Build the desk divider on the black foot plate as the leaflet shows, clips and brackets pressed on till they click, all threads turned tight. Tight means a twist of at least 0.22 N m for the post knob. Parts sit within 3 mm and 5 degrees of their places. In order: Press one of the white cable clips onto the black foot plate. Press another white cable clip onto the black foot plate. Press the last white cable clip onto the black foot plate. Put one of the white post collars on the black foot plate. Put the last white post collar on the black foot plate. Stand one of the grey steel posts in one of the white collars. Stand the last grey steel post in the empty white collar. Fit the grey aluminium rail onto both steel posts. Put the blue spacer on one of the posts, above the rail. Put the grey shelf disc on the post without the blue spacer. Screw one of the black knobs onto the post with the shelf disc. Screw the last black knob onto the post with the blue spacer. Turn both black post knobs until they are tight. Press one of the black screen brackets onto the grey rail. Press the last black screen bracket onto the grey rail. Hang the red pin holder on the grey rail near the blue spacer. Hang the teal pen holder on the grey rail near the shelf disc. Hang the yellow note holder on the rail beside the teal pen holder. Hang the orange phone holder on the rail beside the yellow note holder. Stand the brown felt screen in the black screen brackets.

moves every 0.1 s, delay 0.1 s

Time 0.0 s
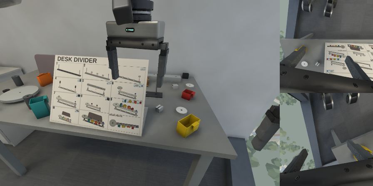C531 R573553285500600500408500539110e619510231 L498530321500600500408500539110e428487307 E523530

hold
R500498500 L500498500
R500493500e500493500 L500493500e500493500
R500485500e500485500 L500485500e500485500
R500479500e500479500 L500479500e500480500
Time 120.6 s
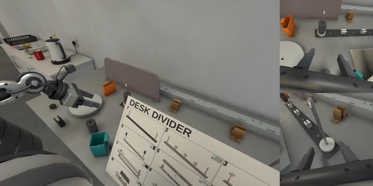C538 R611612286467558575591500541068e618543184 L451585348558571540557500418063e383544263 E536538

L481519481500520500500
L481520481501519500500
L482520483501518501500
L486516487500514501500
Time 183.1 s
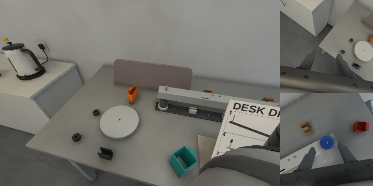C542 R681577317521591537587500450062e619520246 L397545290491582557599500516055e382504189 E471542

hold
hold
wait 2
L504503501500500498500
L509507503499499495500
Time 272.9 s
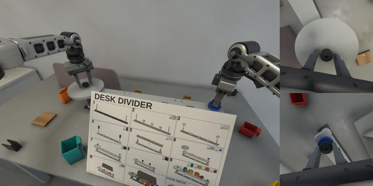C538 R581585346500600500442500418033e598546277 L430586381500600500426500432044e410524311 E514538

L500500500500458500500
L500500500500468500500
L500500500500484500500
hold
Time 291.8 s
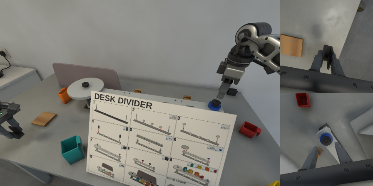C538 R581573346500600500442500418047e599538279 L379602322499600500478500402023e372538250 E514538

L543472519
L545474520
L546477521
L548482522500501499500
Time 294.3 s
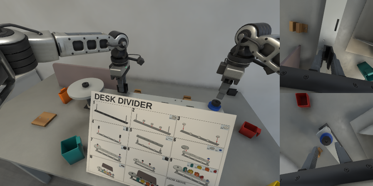C538 R581573346500600500442500418047e599538279 L480583367500600500477500403023e427521318 E514538

L506503504
L509505506
L510506506
L508508504
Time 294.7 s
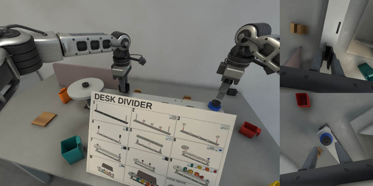C538 R581573346500600500442500418047e599538279 L482584369500600500477500403023e430522319 E514538

L503509502501500500500
L500508501
L500507500
L500504500
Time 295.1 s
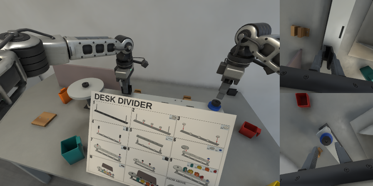C538 R581573346500600500442500418047e599538279 L484587370500600501477501403023e433524320 E514538

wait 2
L500504500
L500507500
L500510500
L500513500
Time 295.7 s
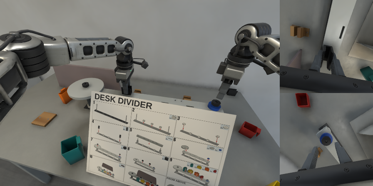C538 R581573346500600500442500418047e599538279 L484588370500600501478501403023e433524320 E514538

L500515500
L499517500
L499518500
hold
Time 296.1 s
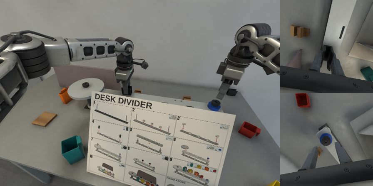C538 R581573346500600501442500418047e599539279 L484588371500600501478501403023e433525320 E514538

hold
L500514500
L500511500
L500506500
L500502500
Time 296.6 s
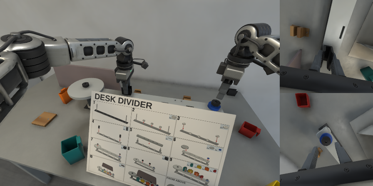C538 R581573346500600500442500418047e599539279 L484588371499600501478501403023e433524320 E514538

L500498500
L500496500
L500495500
hold
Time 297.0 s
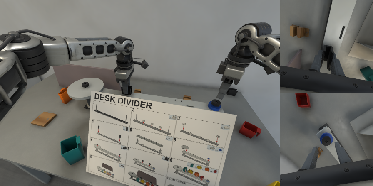C538 R581573346500600500442500418047e599538278 L484588370500600501478501403023e433524319 E514538

hold
L500497500
L500499500500500500515
hold
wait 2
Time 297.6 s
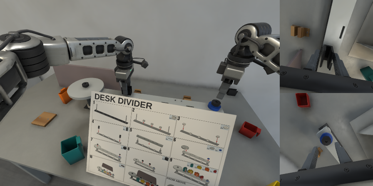C538 R581573346500600500442500418047e599538279 L484587370500600501478501403038e433524320 E514538

hold
L500496500
L500489500
L500480500
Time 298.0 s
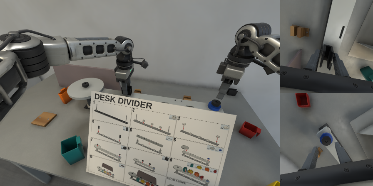C538 R581573346500600500442500418047e599538279 L484587370500600501478501403038e433524320 E514538

L500474499
L500477500
L500485500
L500493500
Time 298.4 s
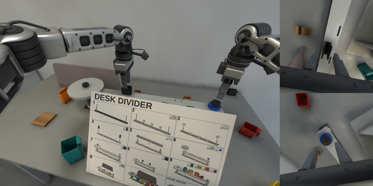C538 R581573346500600500442500418047e599538279 L484578370500600501478501403038e433520319 E514538

hold
L500500500
hold
R501500500500499500500 L500499499
R504500498500498499500 L498496498500498498500e494495498
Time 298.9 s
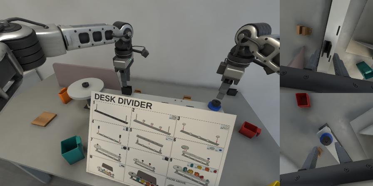C538 R581573346500600500442500418047e599538279 L484576370500600501478501403038e433519319 E514538

R509499495500498498500e508495494 L496491495500496497500
R518498489499496497500e514491490 L493481490500492494500
R526496485499494496500e519490484 L490474486499489492500
R535495480499491494500e523487480 L487469483500487490500
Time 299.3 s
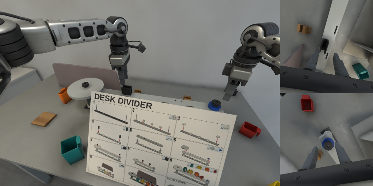C538 R587573342504600499447502415047e602536276 L482570367506600501486502401038e428516317 E514538

R542495476498490493500e525490474 L485468481500485489500
R546495474498489493500e525489473 L484470479500485488500
R547494474498489493500e523488470 L483473478500485489500
R547493474498489493500 L481477477501485489500
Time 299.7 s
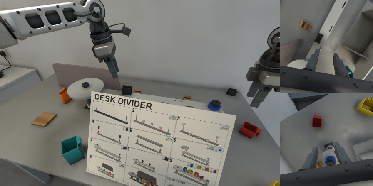C538 R605571332514599499461504408047e612532266 L475557358522597505508503400038e411513310 E514538

R546494474498488492500 L479481476502485489500
R546494475498488492500 L478485474502485489500
R547494475498489492500 L476489473502484489500
R547494474498489492500 L475493472503484489500
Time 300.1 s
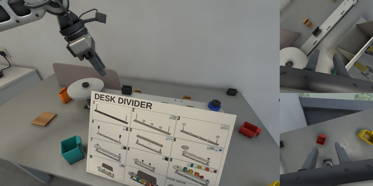C538 R625568321525597500478505403047e621529253 L466549348536592515532503405038e394515297 E514538

R546494474498489493500 L474496471504485490500
R546494475498489493500 L475497473504487491500
R546494475498489492500 L477498476503488491500
R546494475498489492500 L483500482502491494500
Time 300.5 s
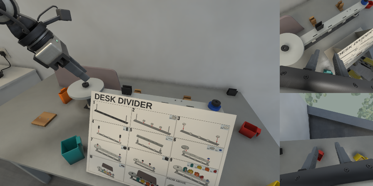C538 R645565310535594502495504400047e626529240 L455547336545585529552502415038e380524279 E514538

R544494476499489493500 L490500489501495496500
R539495480499490494500 L496500495500498498500
R531495484499492494500
R520497489499495496500
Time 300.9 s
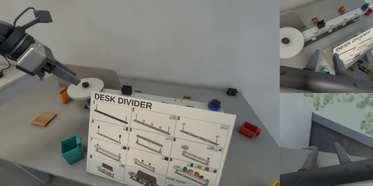C538 R663563300544590506511501401047e628529228 L451547331547582534558500419038e375530269 E514538

R512498493499497498500
R506499497
R502500499500500499500
R500500500
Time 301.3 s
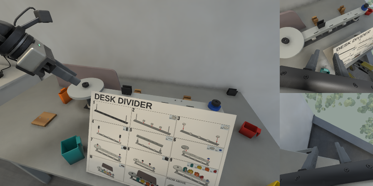C538 R668562297546588507515500401047e629529225 L451547331547582533558500419038e375529269 E514538

hold
hold
B500500503
B500500509
B500500517
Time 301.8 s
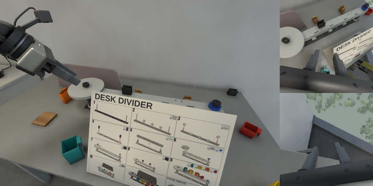C538 R668562297547588507515500401047e629529224 L451547331547582533558500419038e375529269 E514538

B500500524
R499500501 B500500530
L499500500 B500500536
R500500501 B500500542
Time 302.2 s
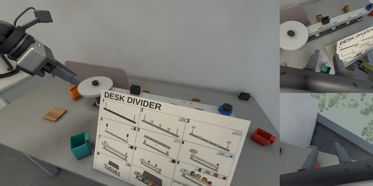C538 R668562298547588507515500401047e629529223 L451547331547582533558500419038e376529271 E514538

R500500501 L499500500500499500500 B500500548
B500500553
B500500559
B500500564
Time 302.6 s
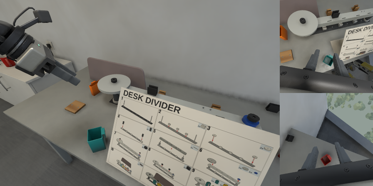C538 R668562298547588507515500401047e629529222 L451547331547582534559500419038e376530271 E514538

B500500568
R499500501 B500500571
B500500575
B500500578
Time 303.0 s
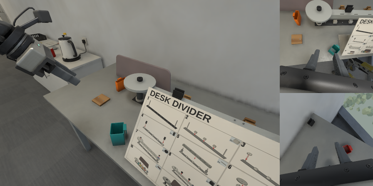C538 R667562298547588507515500401047e629529221 L451547331547582534559500419038e377530272 E514538

B500500581
B500500582
B500500583
B500500584
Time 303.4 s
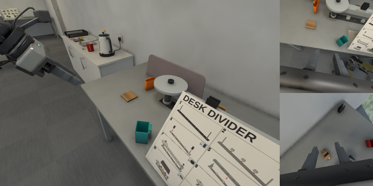C538 R667562298547588507514500401047e629529221 L451547331547582534559500419038e377530272 E514538

B500500585
L499500500 B500500585
B500500584
B500500582
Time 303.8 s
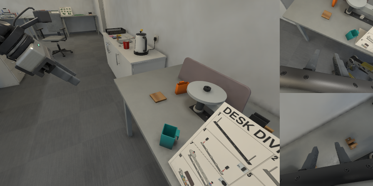C538 R667562298547588507514500401047e629529221 L451547331547582534559500419038e377530272 E514538

B500500580
B500500577
B500500574
B500500571
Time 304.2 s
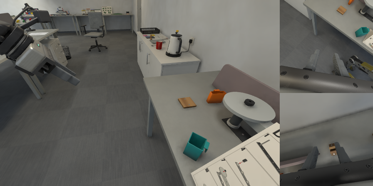C538 R667562298547588507514500401047e629529222 L450547331547582534559500419038e377530272 E514538

L501500500 B500500567
B500500562
R501500499 B500500557
B500500553
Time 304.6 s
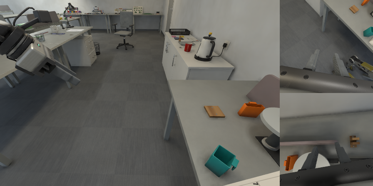C538 R667562298547588507514500401047e629529222 L451547331547582534559500419038e376530271 E514538

B500500547
B500500541
B500500535
R500500499 L501500500 B500500528
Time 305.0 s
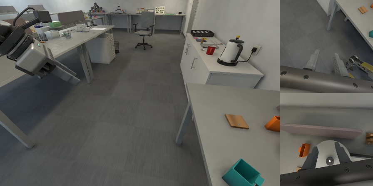C538 R668562298547588507514500401047e629529223 L451547331547582534559500419038e376530270 E514538

B500500521
B500500515
R501500499 L501500500 B500500509
B497500503
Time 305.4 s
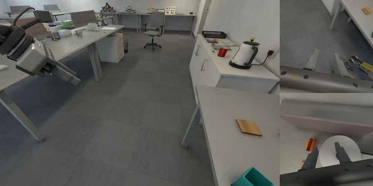C538 R668562298547588507514500401047e629529224 L451547331547582534559500419038e375530269 E514538

B488500500
B473500500
B459500500
B448500500
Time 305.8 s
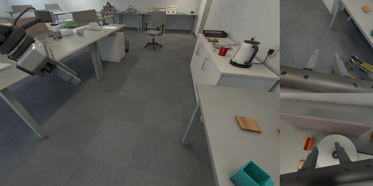C538 R668562297547588507514500401047e629529226 L451547331546582534559500419038e376529271 E514538

B443500500
B441500501
B444500501
B451500501
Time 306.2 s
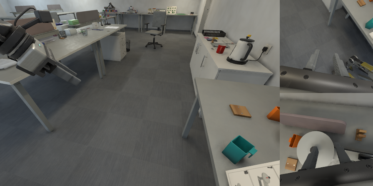C538 R668562297547588507514500401047e629529228 L451547331547582534559500419038e376529272 E514538

B462500500
B476500500
B491500499
B500500494
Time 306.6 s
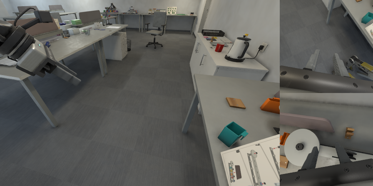C538 R668562298547588507515500401047e629529225 L451547331547582534559500419038e376530270 E514538

B502500484
B501500472
R501500498 L501499499500501500500 B500500461
R501500498 L501500501 B499500450
